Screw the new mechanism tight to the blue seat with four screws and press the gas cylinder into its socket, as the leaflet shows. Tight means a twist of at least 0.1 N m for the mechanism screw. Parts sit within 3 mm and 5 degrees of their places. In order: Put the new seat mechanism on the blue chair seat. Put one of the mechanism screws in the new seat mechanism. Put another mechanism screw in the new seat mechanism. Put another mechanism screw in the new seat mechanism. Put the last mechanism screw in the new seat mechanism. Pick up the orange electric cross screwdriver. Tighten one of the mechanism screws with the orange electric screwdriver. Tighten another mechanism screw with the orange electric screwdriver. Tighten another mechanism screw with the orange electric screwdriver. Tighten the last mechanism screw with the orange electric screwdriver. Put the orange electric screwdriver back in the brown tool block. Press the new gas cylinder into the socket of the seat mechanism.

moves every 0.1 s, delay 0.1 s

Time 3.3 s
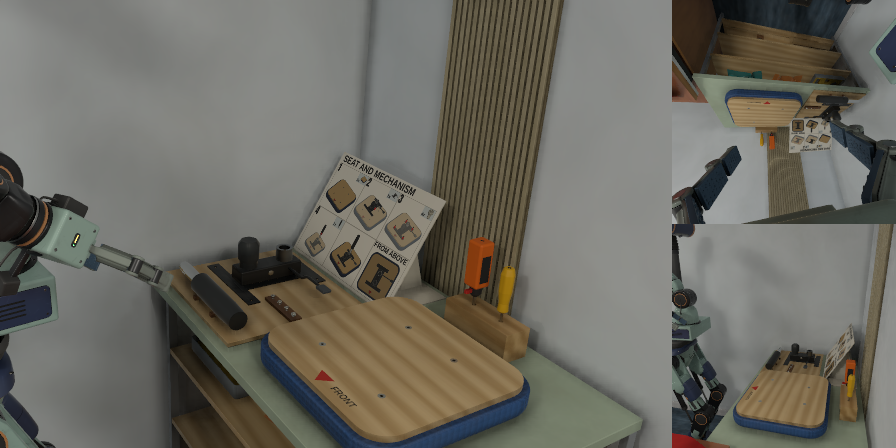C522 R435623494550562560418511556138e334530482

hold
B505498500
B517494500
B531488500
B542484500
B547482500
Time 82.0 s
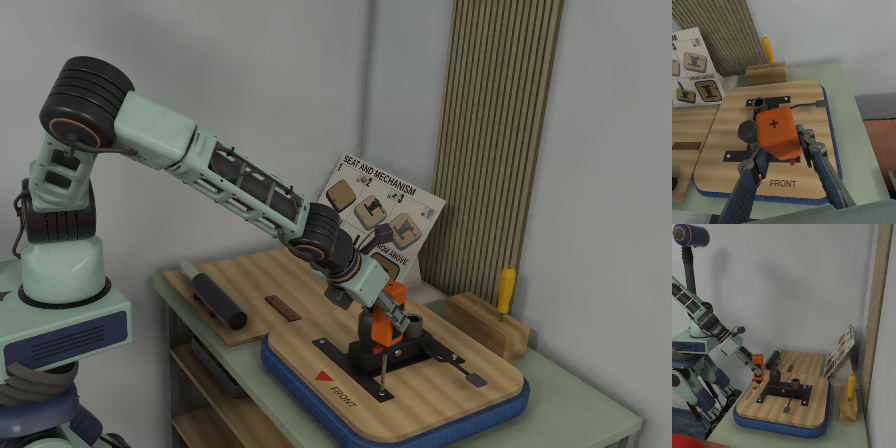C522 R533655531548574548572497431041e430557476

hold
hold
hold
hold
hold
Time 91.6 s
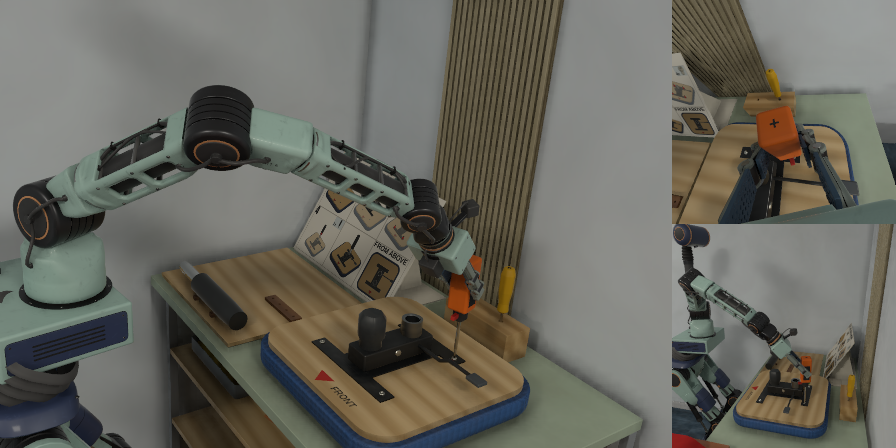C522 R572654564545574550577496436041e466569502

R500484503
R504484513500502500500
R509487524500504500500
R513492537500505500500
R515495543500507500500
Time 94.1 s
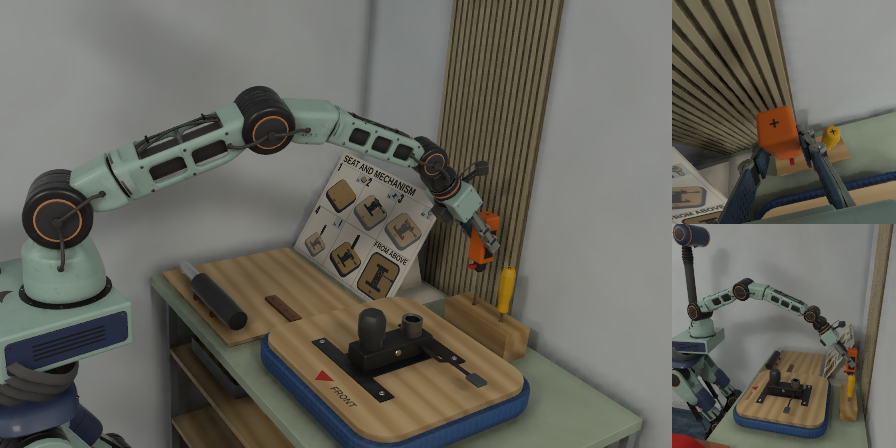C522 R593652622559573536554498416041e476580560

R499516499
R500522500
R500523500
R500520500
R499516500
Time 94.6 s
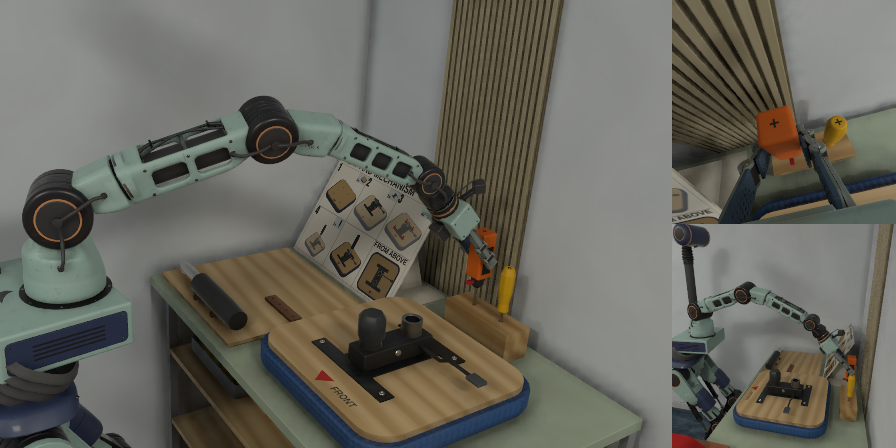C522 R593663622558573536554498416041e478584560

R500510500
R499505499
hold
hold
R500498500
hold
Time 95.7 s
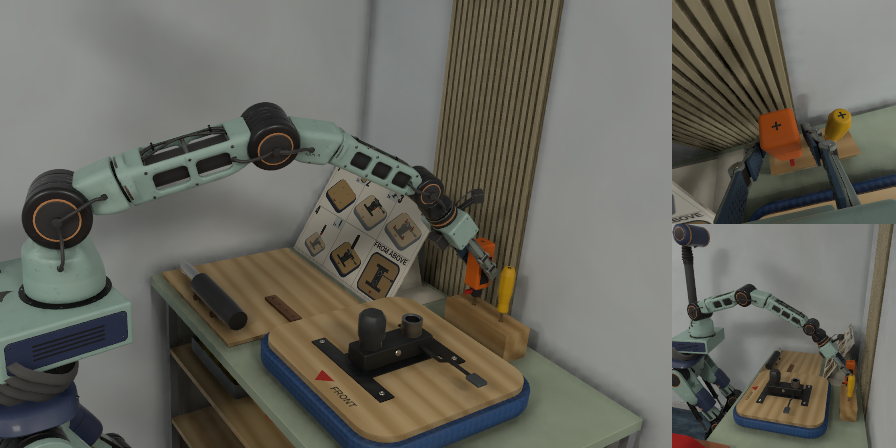C522 R593667622559573536554498416067e479587561

hold
R499499499
R493492496
R486483492
R479475488
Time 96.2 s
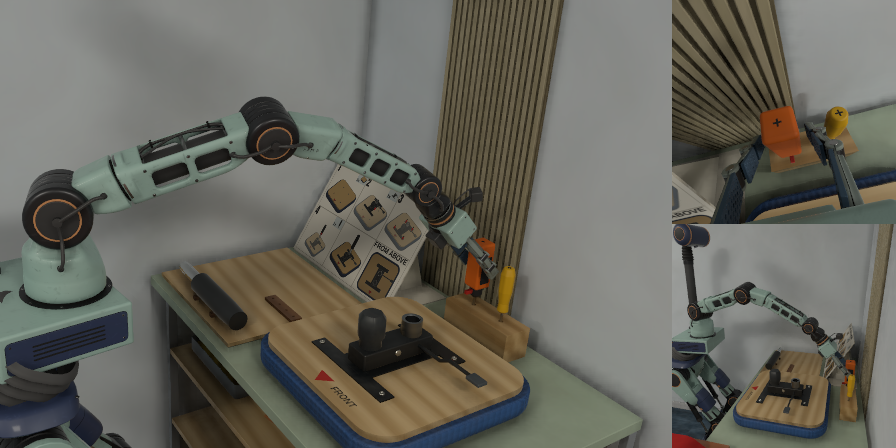C522 R591665621559572536554498416072e478585560

R472472487
R465477489500502503500
R462486494501505507512
R464495498502508511500
R465499500503511514500e485482505
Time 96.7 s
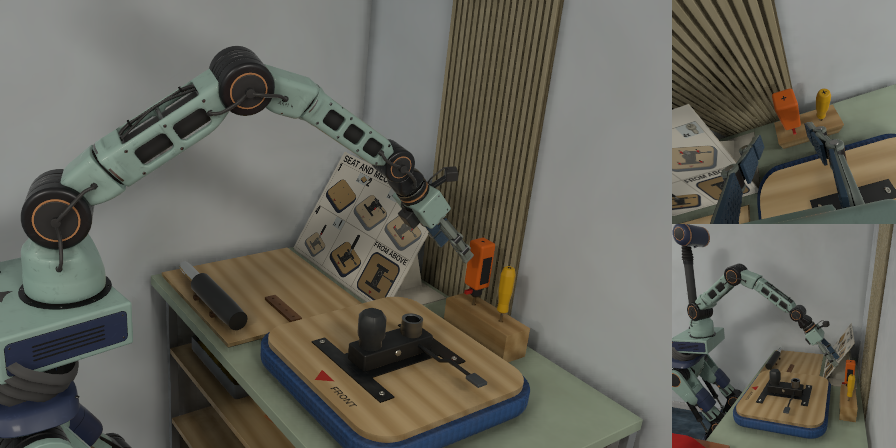C522 R573654615556575534550502413076e467563555

R464502501503512515500
R462504502503512515500
R460505503504512515500
R459505504504512515500
R459505503503512515500
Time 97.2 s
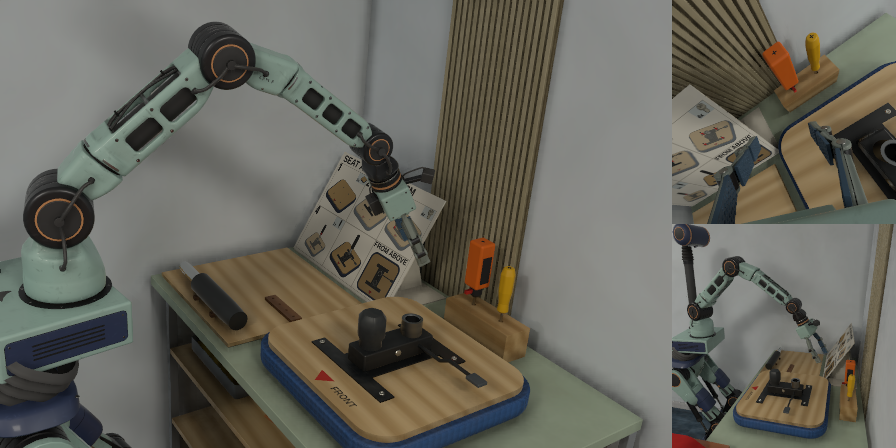C522 R553656615542586529526519406084e459554558

R458505504503511515500
R458505504503511515500
R458506503503512516500
R458505503503512516500
R458505503504511515500
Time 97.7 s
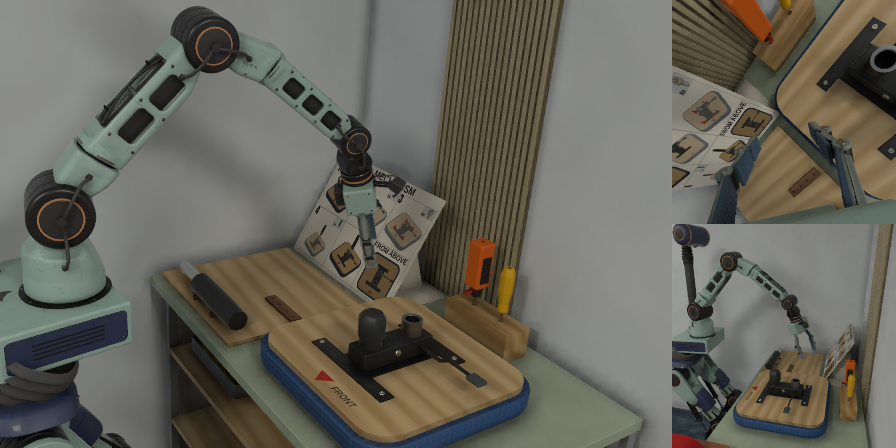C522 R530659617523593528497529404084e452548559

R458505504504511515500
R459505503503512515500
R459505504503512515500
R459505504504511514500
R458505503504511515500
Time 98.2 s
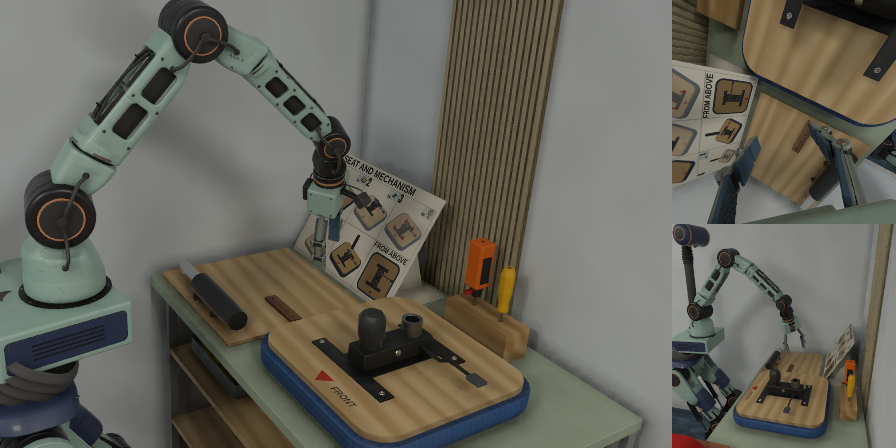C522 R507662618504595532468531411084e447544558

R459504503503511515500
R459504503503512515500
R459505503504512515500
R458505503504512515500
R459505503503511515500
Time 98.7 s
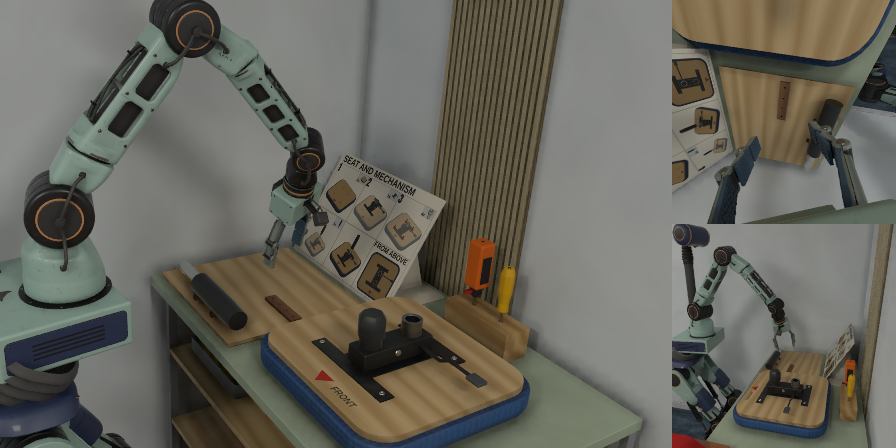C522 R484665620486591539441524423084e445542555

R458504504503511515500
R459504503504512514500
R462505503504512514500
R464506503504511515500
R468509504503509513500
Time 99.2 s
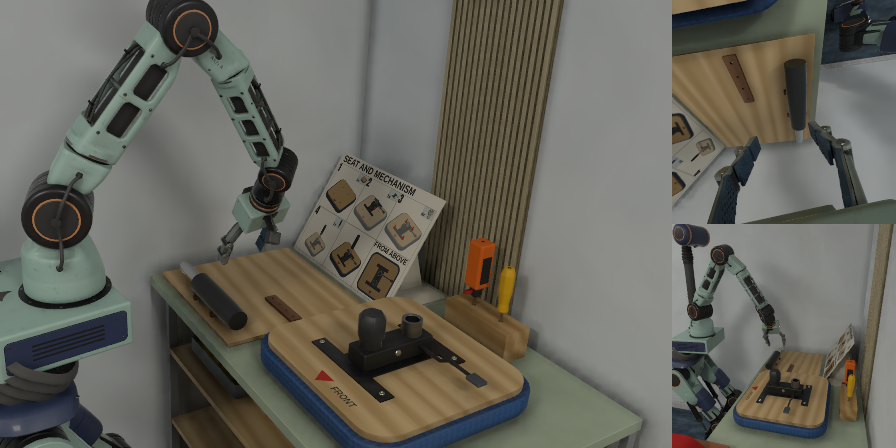C522 R461668621473582550420510440084e444541551

R473511504502507510500
R479514504502504506500
R488514504501502502500
R494509502
hold
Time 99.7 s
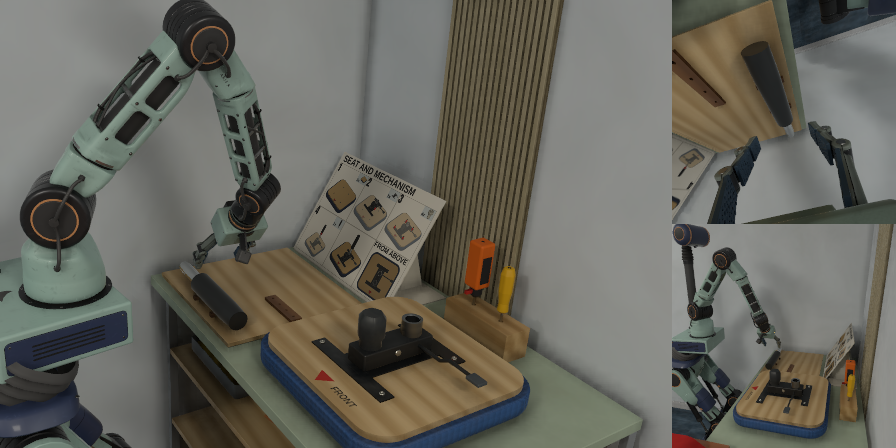C522 R450675624468577555414501448084e451545550

R500500500
hold
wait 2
R500509501500499500500
R500520503
R501531505500498500500e528527503
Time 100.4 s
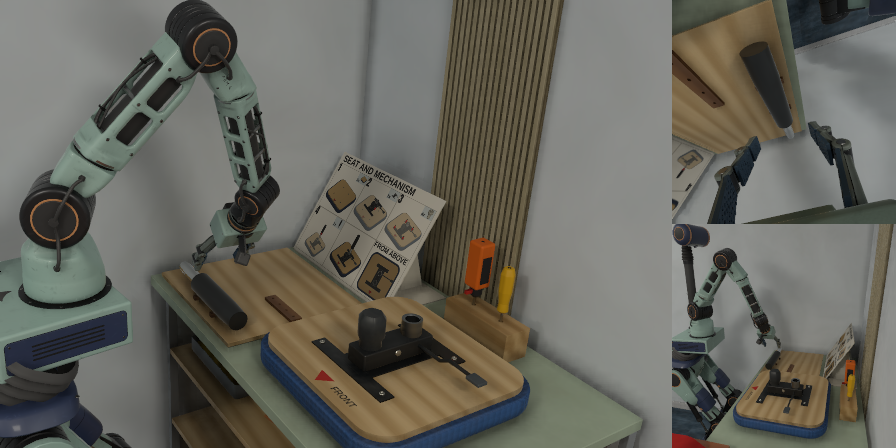C522 R450677624468577555415502448084e453547550

R501538506e533535503
R499539506500499500500e531536504
R497535506e526534503
R497526505e518526501
R498518504500500499500e512518500
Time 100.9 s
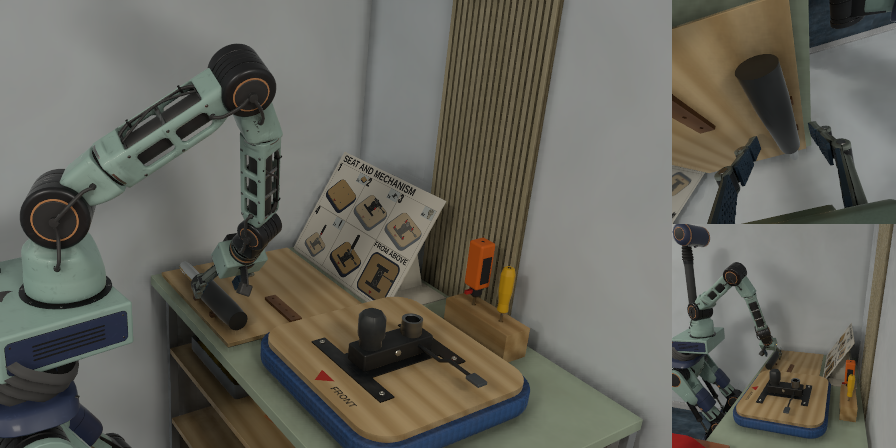C522 R449696627465577554416501445084e469564553

R499513503e509514499
R499510502e507512499
R499506501e504507499
Re501502501
hold
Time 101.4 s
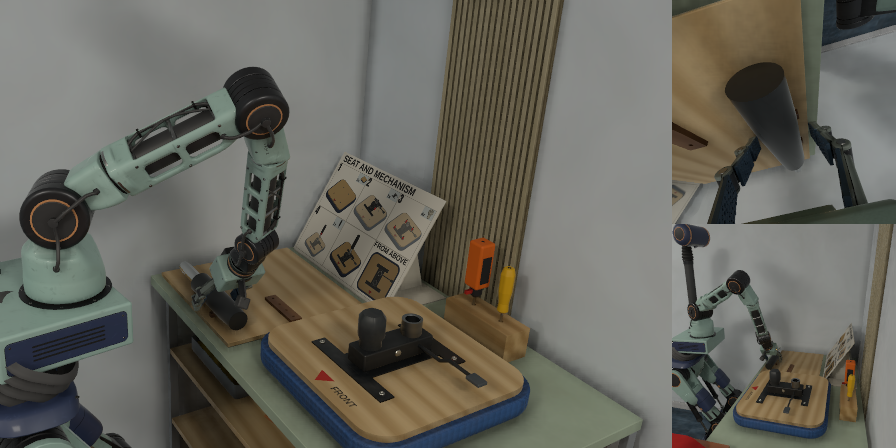C522 R449703629466577554417502445084e473572553

hold
hold
R500500500500500500460
R500500500500500500460
R500500500500500500460
R500500500500500500460
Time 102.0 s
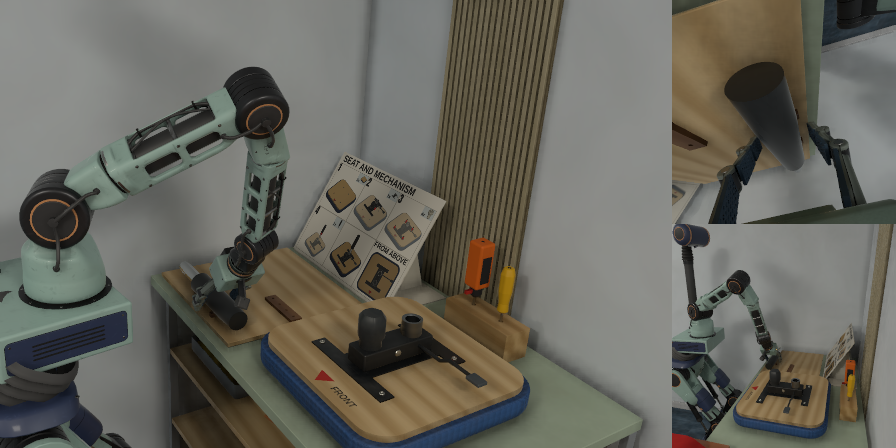C522 R449703629466577554417502445075e473572553

R500500500500500500460
R500500500500500500460
R500500500500500500490
R500500500500500500490
R500500500500500500490
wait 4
R500489500
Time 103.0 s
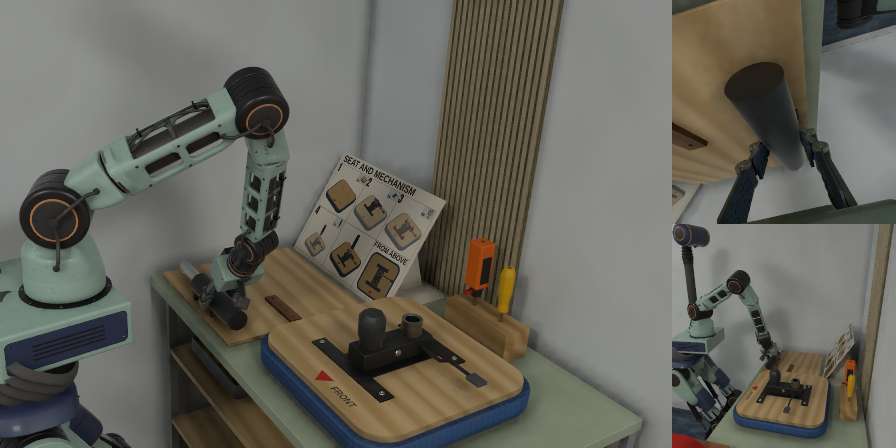C522 R449703629466577554417502445047e473572553

R501476500
R507463497500500500500
R516459491499499498500
R523462487494497494500
R527468485490496490500
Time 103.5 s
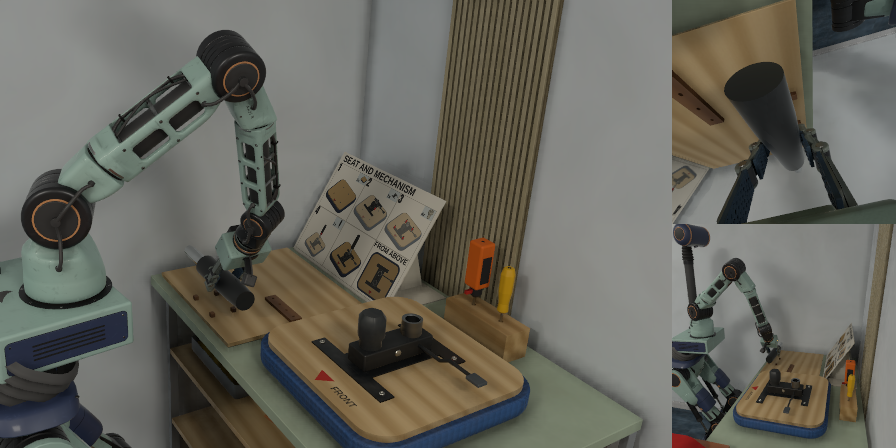C522 R453688626468579552417503444047e463557555

R533470483488496488500
R538470480488496487500
R542469478488496486500
R542470478488496487500
R543469478488496487500
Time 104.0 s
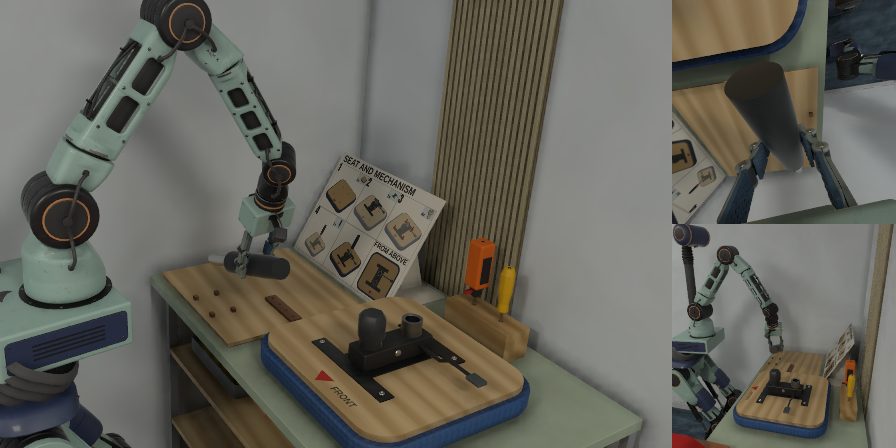C522 R472672616486594530423508437047e440541561

R543469478488496486500
R543469478488496486500
R543469478488496487500
R543469477488496487500
R543468477487496486500
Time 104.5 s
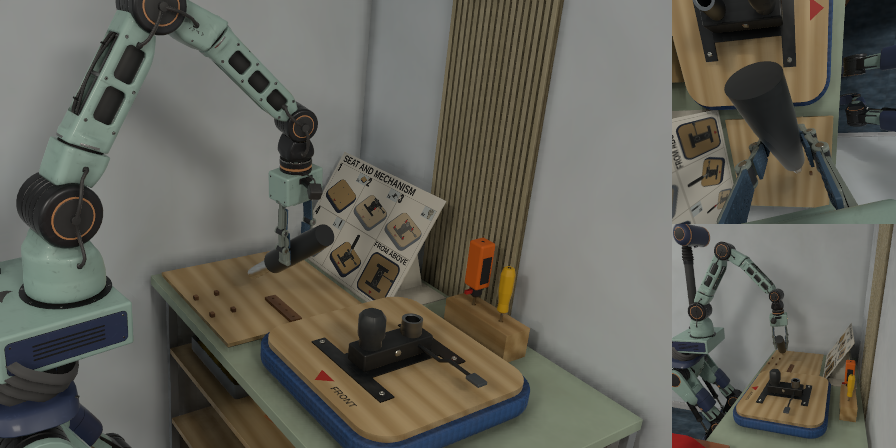C522 R495657604508599506430510429047e429536564

R542468478488496486500
R543468478488496486500
R544467477488496486500
R541469478488496486500
R541469478487495486500
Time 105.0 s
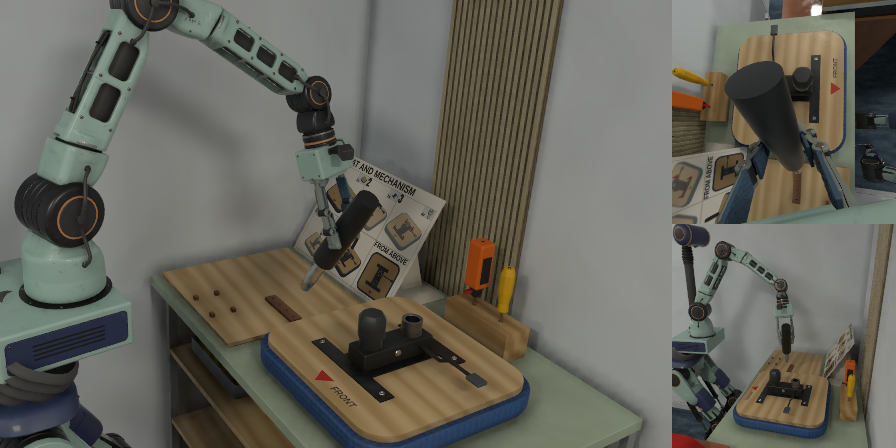C522 R518641591533593485438509422047e426536566

R542467478487495486500
R543467477488495487500
R541469478488496487500
R538472479487496486500e504505508
R533476483488495487500
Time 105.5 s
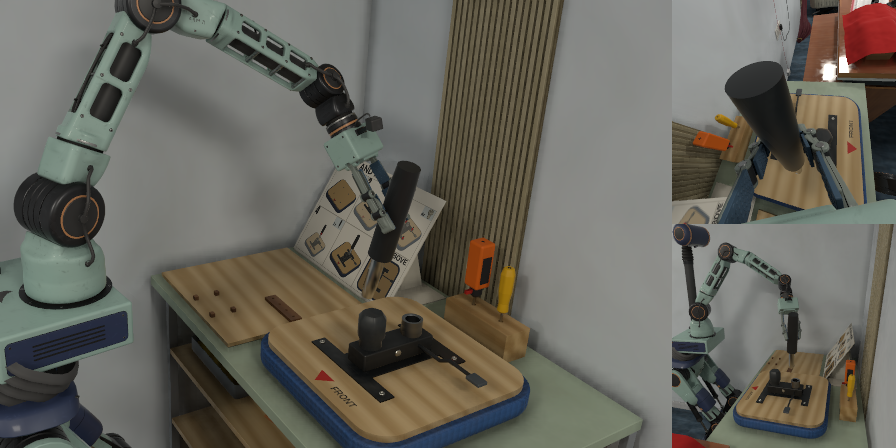C522 R540625579556576468446504416047e426538570

R526485486491496490500
R520493490495498494500
R512503493497499497500
R505509496
R501506499500500499500
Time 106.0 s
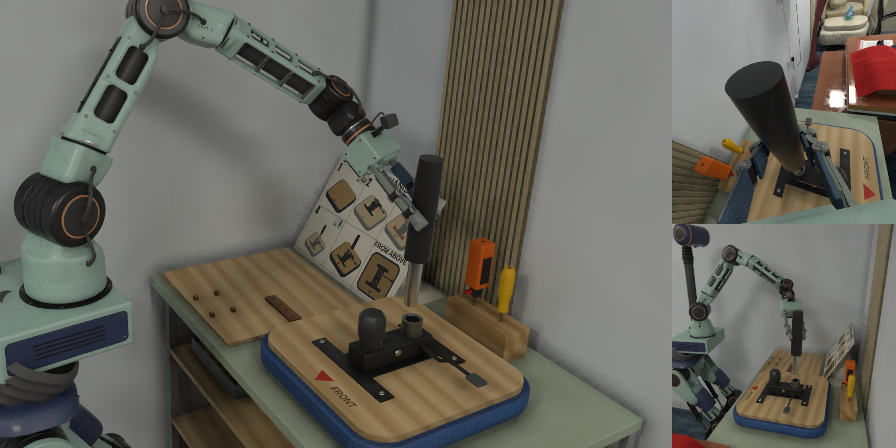C522 R551623574566564462450500413047e429541575

hold
hold
hold
hold
hold
R499503500499500498500
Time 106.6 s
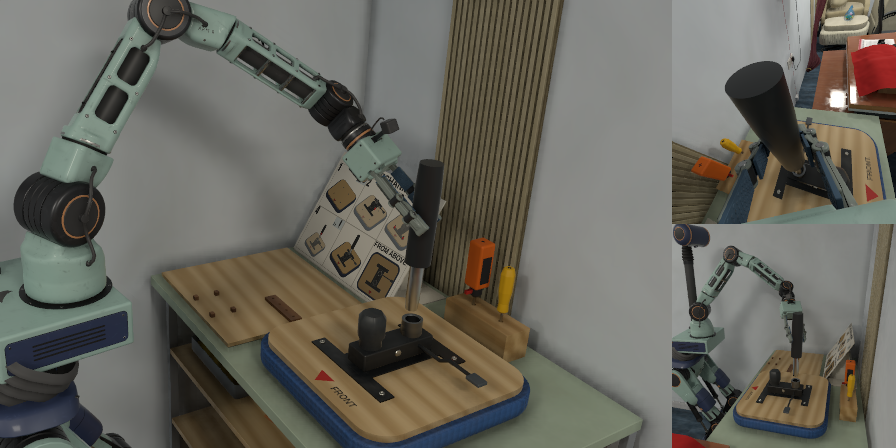C522 R551624574567564462450500413047e430542576

R498508499
R498509500499500498500
R499507499
R500507500
R499508500
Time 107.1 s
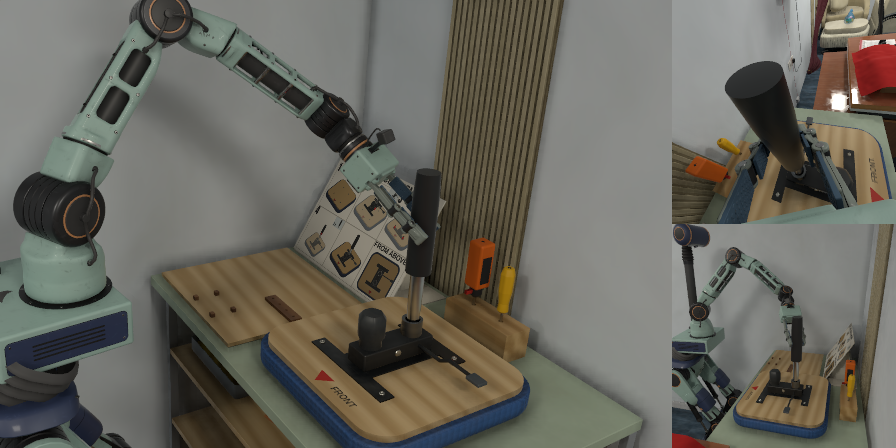C522 R551629574568562462451501413047e430544579

R498510500
R499511500
R499510500
R498510500
R498507500
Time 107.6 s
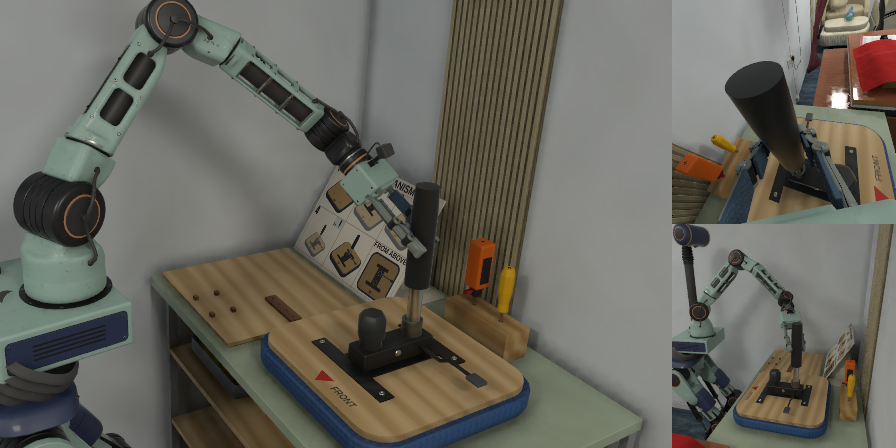C522 R551636573568562461450501413047e431547582

R499504501
R499504501
R499506501500500501500
hold
hold
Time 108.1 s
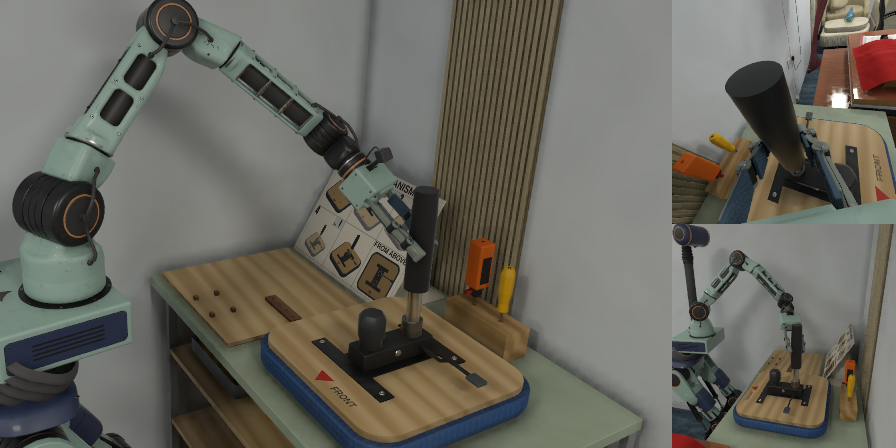C522 R551637574569562461450501413047e432548584

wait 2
R499502500
R499498500
R499496500
R499494500
R499493500
hold
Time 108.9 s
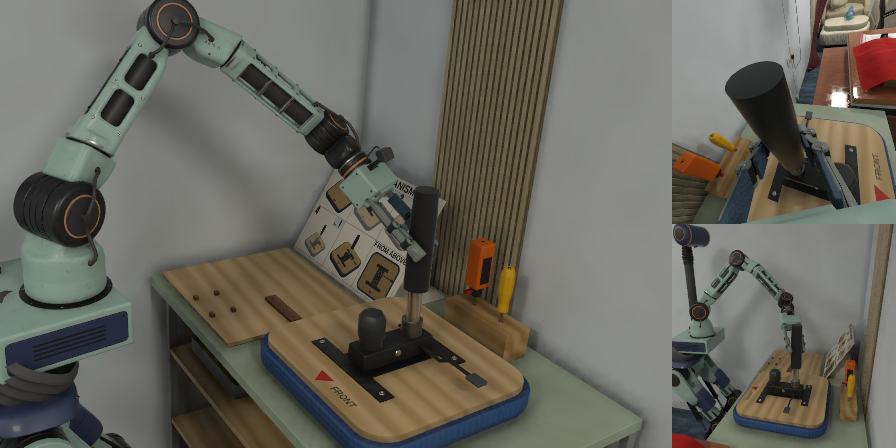C522 R551637574568563462450501413047e432547583

hold
R499496500
R500500500500500499540
R500501500500500499540
R498503501500500500540
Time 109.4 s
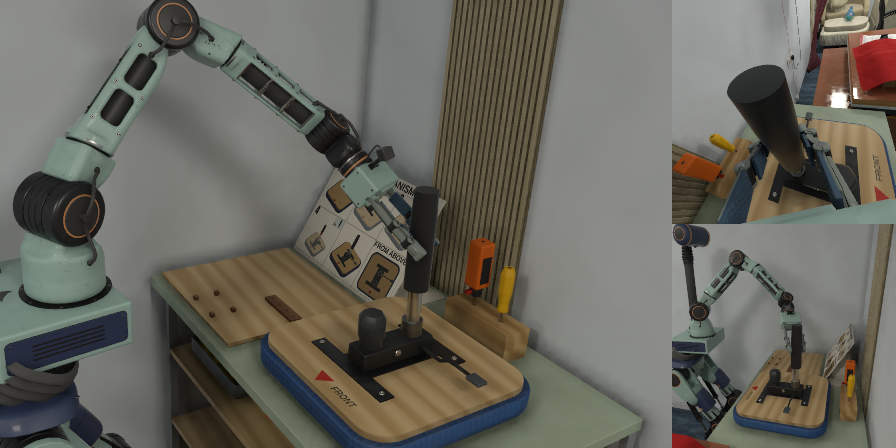C522 R551637573568562461450501413053e432547583

R498503501500500500540
R499502500500500500529
hold
hold
hold
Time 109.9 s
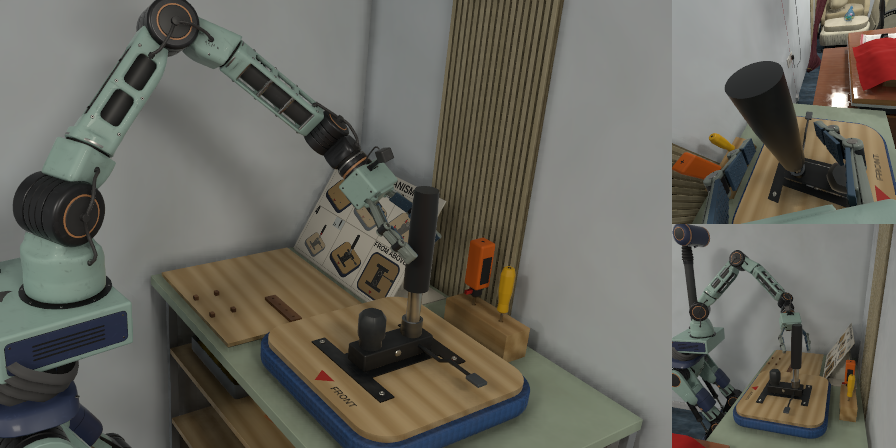C522 R551638574568562462450501413100e432548584

R499499501
R494494504
R487488508
R479480512
R474476515500500500538
R473474516
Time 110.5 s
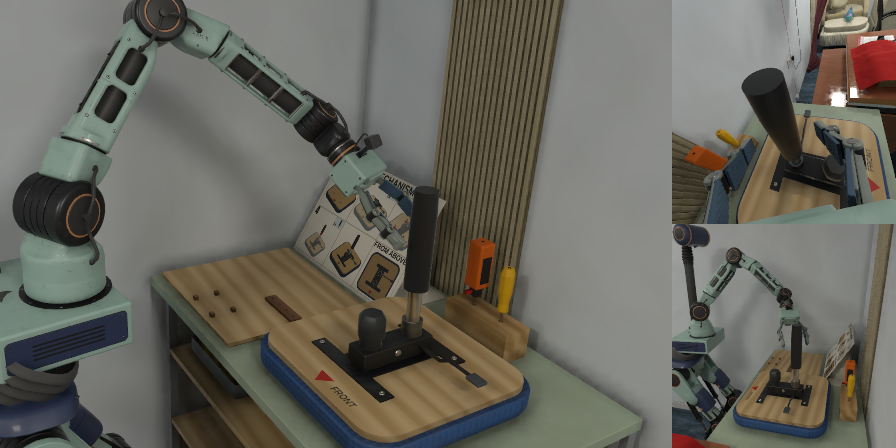C522 R544631578568562462451501413100e427544582

R475475515
R481482511
R487489508
R494494504
hold
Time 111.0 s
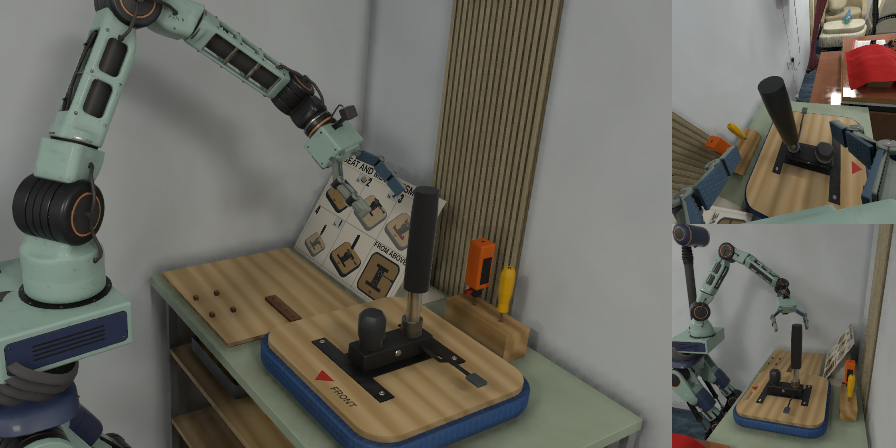C522 R533621584568562462451501413138e417537576

hold
hold
hold
hold
hold
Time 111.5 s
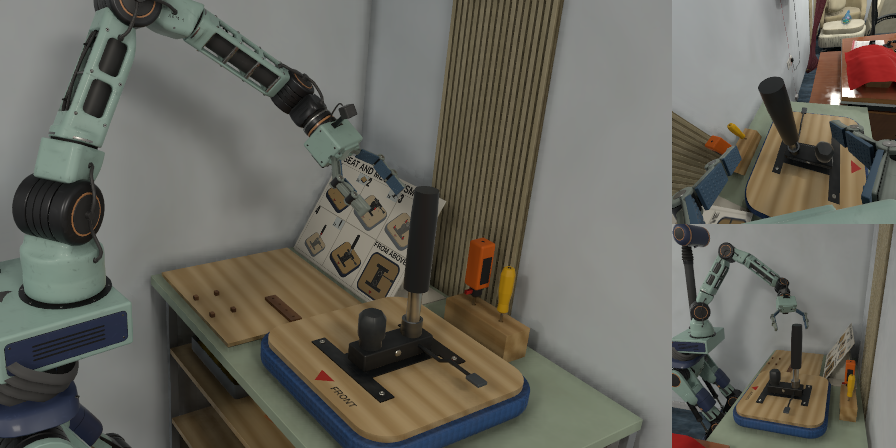C522 R533621584568562462450501413138e417537576

hold
hold
hold
hold
hold
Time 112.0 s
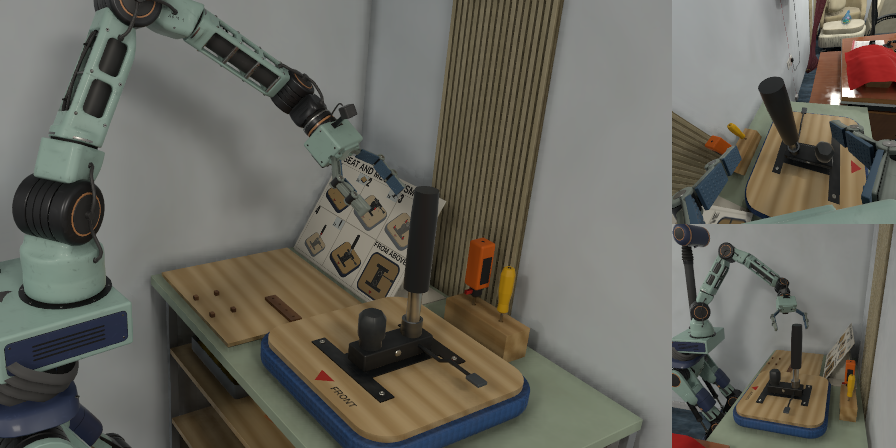C522 R533621584568562462450501413138e417537576

done
